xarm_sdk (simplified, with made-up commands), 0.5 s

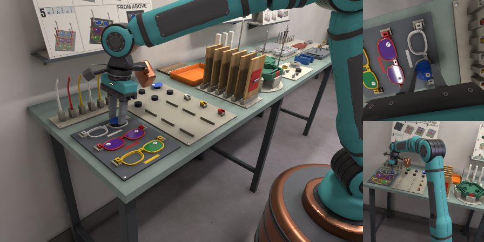R 863 15 793, 9 11 -99, 76 -65 0, 37. Camera 669 657 1173, 0 -86 -51, -100 -4 6
arm.set_servo_cartesian([863.0, 15.2, 792.6, -180.0, -8.2, 49.7])
arm.set_gripper_position(284)

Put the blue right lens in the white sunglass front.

arm.set_servo_cartesian([862.7, 15.4, 785.6, -180.0, -8.3, 49.8])
arm.set_gripper_position(399)
